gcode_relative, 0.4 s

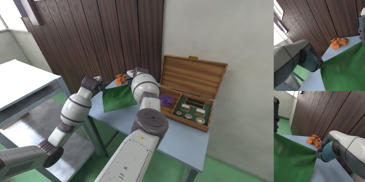R 980 235 963, 13 30 -95, 65 70 31, 0, tips 20 51 153, 29 61 154, 4 59 154. L 815 383 968, 29 15 -95, -64 -70 -30, 0, tips 20 -46 154, 31 -61 154, 4 -58 153. Base. Camera 289 -304 1554, 65 45 -61, 52 -85 -8

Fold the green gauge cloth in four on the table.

T1 G91 G1 X-3.2 Y-3.0 Z-2.2 A-0.2 B0.5 C0.0 S0.0
T2 G91 G1 X-3.1 Y-2.4 Z-2.2 A0.0 B0.0 C0.0 S0.2
